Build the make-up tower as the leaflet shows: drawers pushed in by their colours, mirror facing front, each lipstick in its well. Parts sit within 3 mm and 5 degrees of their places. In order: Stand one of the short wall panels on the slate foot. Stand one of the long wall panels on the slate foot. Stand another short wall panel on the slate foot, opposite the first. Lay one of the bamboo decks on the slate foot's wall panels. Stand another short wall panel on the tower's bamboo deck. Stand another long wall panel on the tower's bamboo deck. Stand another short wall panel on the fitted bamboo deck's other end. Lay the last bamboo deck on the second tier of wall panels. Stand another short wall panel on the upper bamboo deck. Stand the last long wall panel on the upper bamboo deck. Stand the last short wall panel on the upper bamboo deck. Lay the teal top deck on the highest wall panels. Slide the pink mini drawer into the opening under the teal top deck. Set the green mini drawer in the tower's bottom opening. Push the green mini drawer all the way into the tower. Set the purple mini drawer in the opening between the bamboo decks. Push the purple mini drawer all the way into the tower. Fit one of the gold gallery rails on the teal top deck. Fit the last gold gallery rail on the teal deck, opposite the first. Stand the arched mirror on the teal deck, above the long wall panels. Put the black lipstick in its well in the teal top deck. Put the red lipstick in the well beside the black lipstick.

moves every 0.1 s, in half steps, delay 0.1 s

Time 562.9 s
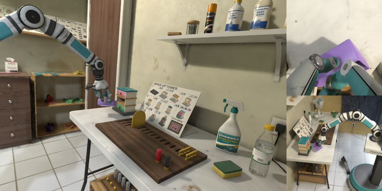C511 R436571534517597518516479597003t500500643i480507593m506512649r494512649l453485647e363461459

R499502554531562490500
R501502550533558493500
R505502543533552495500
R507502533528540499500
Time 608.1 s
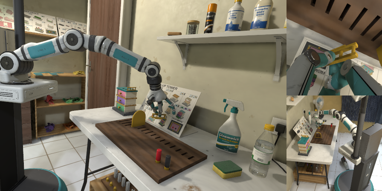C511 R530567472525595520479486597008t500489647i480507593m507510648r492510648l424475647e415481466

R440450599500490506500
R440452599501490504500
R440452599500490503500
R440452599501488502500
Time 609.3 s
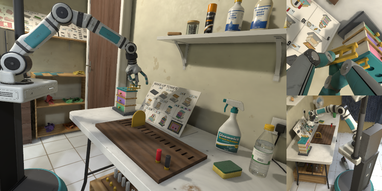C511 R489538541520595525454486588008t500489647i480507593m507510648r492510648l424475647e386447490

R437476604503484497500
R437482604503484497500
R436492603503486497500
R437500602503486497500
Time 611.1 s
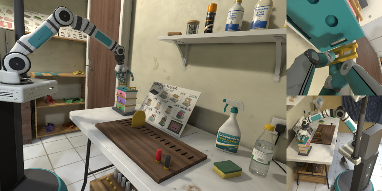C511 R463541585515594531436485576008t500489647i480507593m507510648r492510648l424475647e378447507

hold
R497506500497500500500
R497514500496502498500
R499516498
R499512498
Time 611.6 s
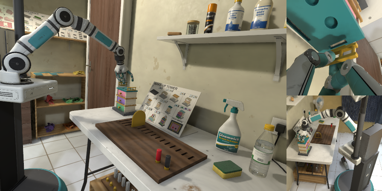C511 R463543585516594530437487576008t500489647i480507593m507510648r492510648l424475647e378448507

R500508497
R497504497
R497504497
R499504498
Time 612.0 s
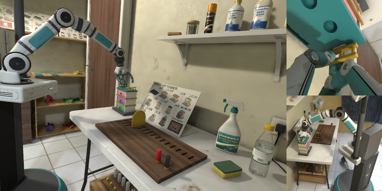C511 R464546585516594529437487577008t500489647i480507593m507510648r492510648l424475647e379448508

R499504498
R497502497
hold
hold
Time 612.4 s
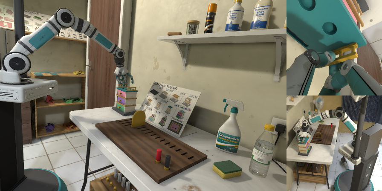C511 R464547585516594529437487577008t500489647i480507593m507510648r492510648l424475647e379449508

R499498498
hold
Rt500495500m502503500r498503500l501501501
Rl492498498
hold
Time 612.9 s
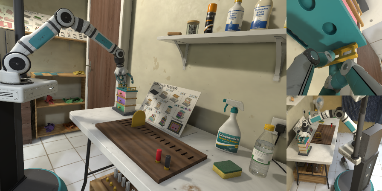C511 R464547585516594529437487577010t500487647i480507593m507511648r492511648l424475647e379449508

Rt500497500m502503500r498503500
Rt500500499m502503500r498503500l493498498
Rt500501500m502503500r498503500l495498498
Rm502503500r498503500l495498498
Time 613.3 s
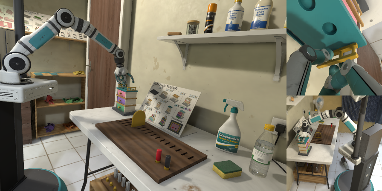C511 R464547585516594529437487577018t500484646i480507593m510514648r489514648l415473644e379449508

Rm502503500r498503500l496498498
Rt500501500m502503500r498503500l497499499
Rm502503500
Rr499501499
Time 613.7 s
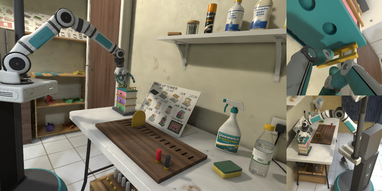C511 R464547585516594529437487577022t500486647i480507593m512517648r487517648l411471643e379449508

Rm501501499l498500500
hold
R499496498l498499500
R499482496l498499499
R500468494500504497500l497499499
R504462483502516499500l497499499
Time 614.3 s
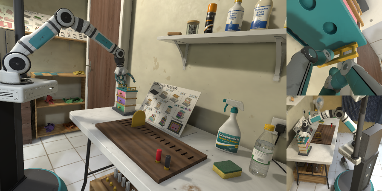C511 R464546585516594529437487576024t500486647i480507593m513518647r487518647l408470642e379448508

R508466472503532503500
R516472454504550507500l497499499
R521482442503564510500
R527490430503572510500
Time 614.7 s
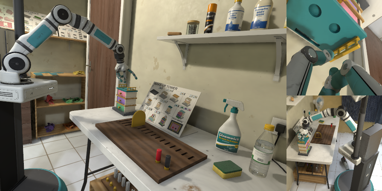C511 R466539579521594527457485589024t500486647i480507593m513518647r487518647l404469641e376445504

R530498424503576510500
R530502421504578507500
R530506419504578507500
R532508417505578506500
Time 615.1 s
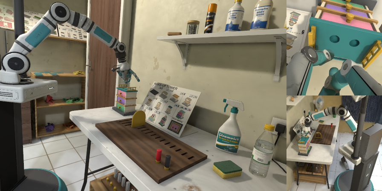C511 R473539563526595516512480597024t500486647i480507593m513519647r487518647l403468640e376444500

R533512416505578503500
R533514416506578500500
R533518416506578500500
R533520416504578499500
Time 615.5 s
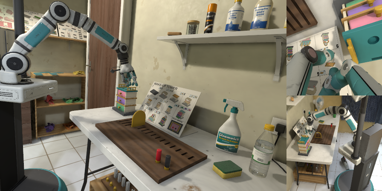C511 R481541545529596504564477573024t500486647i480507593m513518647r487518647l403468640e379444497

R535522415505578496500
R533526416505578493500
R533528416506578492500
R533530416506578489500
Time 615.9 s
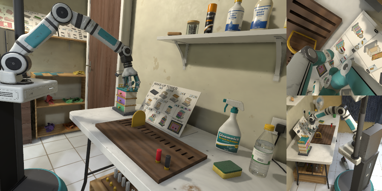C511 R489547526530595491593473525024t500486647i480507593m513518647r487518647l403468640e384447494

R533532419505578488500
R530536421505578485500
R530540424506576482500
R526540432504568483500
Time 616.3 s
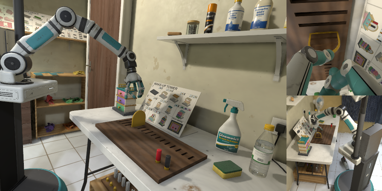C511 R496554509528593478588466468024t500486647i480507593m513518647r487518647l403468640e391451492

R523538444503560485500
R516536460501546486500
R508530475502530490500
R502516487500514494500
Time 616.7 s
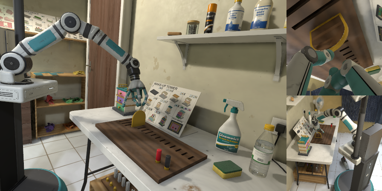C511 R502563496527591468561459433024t500486647i480507593m513518647r487518647l403469640e398458491

hold
R497498500500500500500
hold
hold
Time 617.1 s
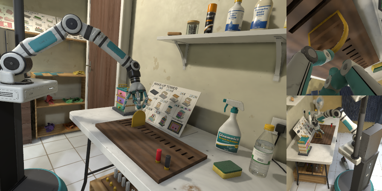C511 R502566495527590467556457429024t500486647i480507593m513518647r487518647l403468640e399459491

R497508497
R497518497501500502500
R497522497
R499520498
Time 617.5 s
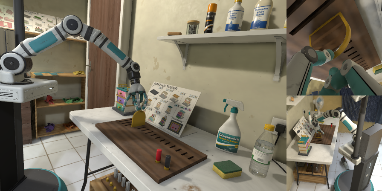C511 R502569495526591467556458429024t500486647i480507593m513518647r487518647l403469640e400460491

R499516498
R497516497
R497516497
R499516498
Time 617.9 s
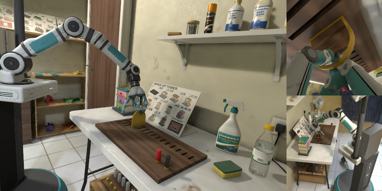C511 R502573495525591467556459429024t500486647i480507593m513518647r487518647l403468640e402462491

R499510498
R497504500
hold
hold
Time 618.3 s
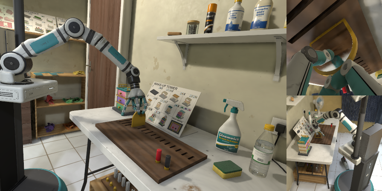C511 R502575495526591467556458429024t500486647i480507593m513518647r487518647l403468640e403463492

hold
Rt500511497m496494500r504495500
hold
Rt500510497r504495500
Rt500507497m496494500r504494500
Rt500510495
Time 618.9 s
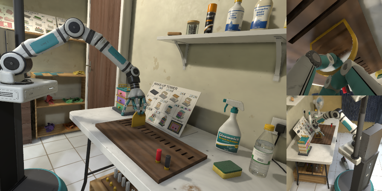C511 R502575495526591467556458429014t500493645i480507593m511515648r489516648l403469640e402463492

Rt500512494m497494500
Rt500513492m498493499r503493499
Rm498491498r502493499
Rt500511491m498490497r502491498
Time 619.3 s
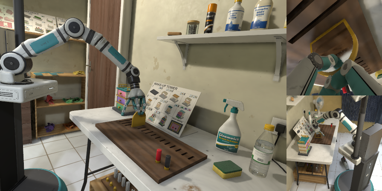C511 R502575495526591467556459429011t500496645i480507593m510516650r490516650l403468640e402463492

hold
hold
R499482498
R495466504502500499500
R487452522502496496500
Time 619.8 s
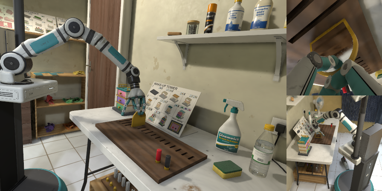C511 R502574495525591467557458429010t500497643i480507593m510515651r490515651l403468640e402463492

R477446541502492496500
R470430563500488494500
R465418575502486493500
R464412584505480493500
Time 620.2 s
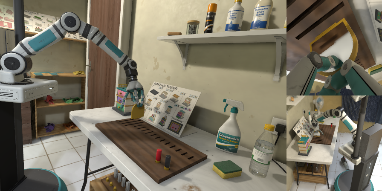C511 R499565501529591469558458431010t500497643i480507593m510515651r490515651l403469640e395455493

R464412587505474493500
R465410588505468496500
R468410588504462499500
R469412590502456499500
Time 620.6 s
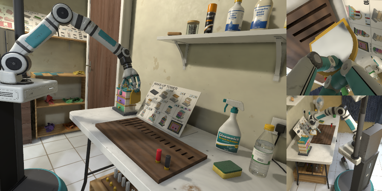C511 R491544523540589479569456442010t500497643i480507593m510515651r490515651l403468640e382445496

R469412590502450499500
R470414591500444500500
R472418593499438498500
R474426596497432497500
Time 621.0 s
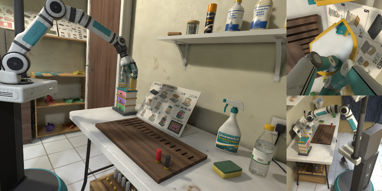C511 R484525544545589495585455471010t500497643i480507593m510515651r490515651l403468640e372440496

R477432596497428497500
R483450588495428497500
R488472579493430495500
R494500563493440495500
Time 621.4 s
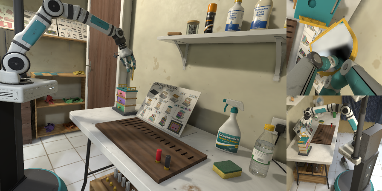C511 R480511565544588516586453519010t500497643i480507593m510515651r490515651l403469640e369439497

R499522548494452500500
R505550530494466502500
R510568518494480505500
R508564506495492507500
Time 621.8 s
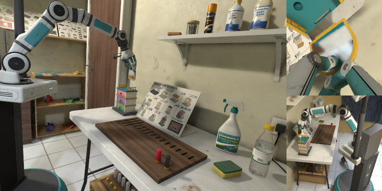C511 R480516577537589526573455551010t500497643i480507593m510515651r490515651l403469640e375443502

R504546499497498505500
R500522494
hold
hold
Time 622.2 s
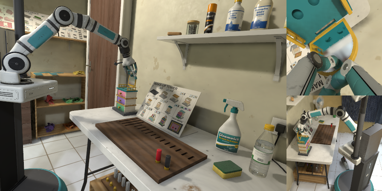C511 R481527578532591525573459555010t500497643i480507593m510515651r490515651l403468640e379447505

hold
R497508497503502497500
R497518497508502493500
R496516495
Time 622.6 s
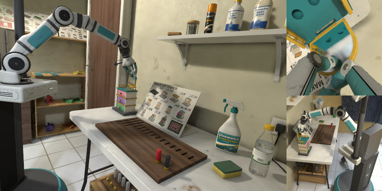C511 R481528578533591525573458555010t500497643i480507593m510515651r490515651l403469640e379447504

R497510497
R499508498
R499506498
R497504497
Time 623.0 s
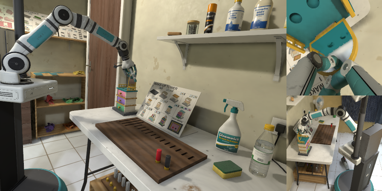C511 R481531578535589527572455553010t500497643i480507593m510515651r490515651l403469640e379446504

R497504497
R497502497
R497502497
hold
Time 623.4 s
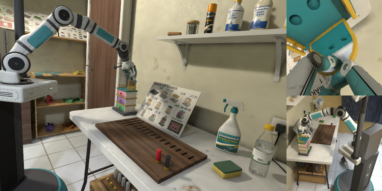C511 R481533578535589527572455553010t500497643i480507593m510515651r490515651l403469640e379447504

hold
hold
Rt500491500m504506500r496506500
Rm504505500r496505500
Rt500491500r495505500
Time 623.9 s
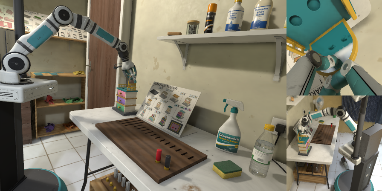C511 R481533578535589527572455553013t500495642i480507593m510516650r490516650l403469640e379447504

Rt500491499m505505500r495505500
Rt500486502m504505499r496504499
Rt500486504m504504499
Rm502502498r499502498
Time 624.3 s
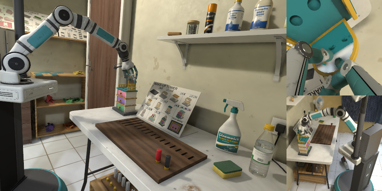C511 R481533577535589527572455553033t500481643i480507593m515522650r484522650l403469640e379447504

Rm500500498r500500498
Rm499498498r501499498
Rm499499498r501499498
Rr500499499
hold
R499496498
R501484502
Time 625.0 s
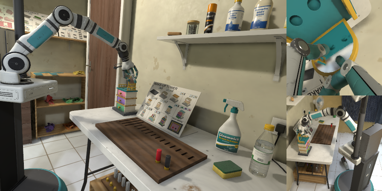C511 R481533578535589527572455553037t500474646i480507593m515521647r484521647l403469640e379447504

R504468505500498497500
R503448503
R500438497500500500500
R505450478500504500500
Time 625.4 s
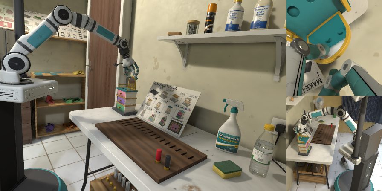C511 R482525578536589528571454554037t500474646i480507593m515522647r484521647l403469640e378446504

R511470454500508500500
R517484425500512500500
R523492404500516503500
R528498386498518504500
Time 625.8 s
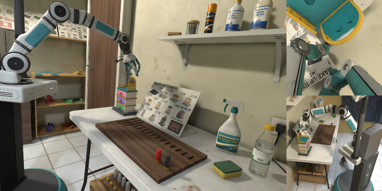C511 R485520569537589526574455550037t500474646i480507593m515522647r484521647l403469640e377443499

R531506376498520504500
R534508373497522503500
R534510373497524503500
R532512375498524504500
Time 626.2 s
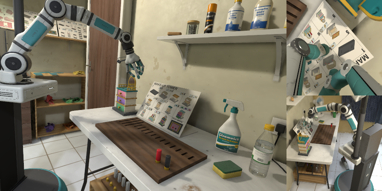C511 R493521540538591518583458537037t500474646i480507593m515522647r484521647l403469640e377441491

R531516373498522504500
R531518373498522504500
R532520375497522503500
R532520375497522503500
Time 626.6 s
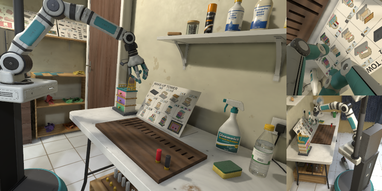C511 R500525512538592511589461523037t500474646i480507593m515522647r484521647l403469640e380441484

R533522376498522501500
R533524376498522501500
R531528376500522503500
R531530376498522501500
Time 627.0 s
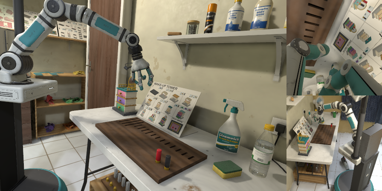C511 R508531486537593504592463508037t500474646i480507593m515522647r484521647l403469640e386444477

R532532378498522501500
R532534378500520500500
R532536378499520498500
R530538379499518498500
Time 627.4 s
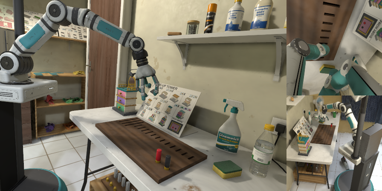C511 R515539459536593499593464494037t500474646i480507593m515522647r484521647l403469640e394451469

R530542382499518498500
R530546382497518497500
R530548382499518496500
R530552385499516496500
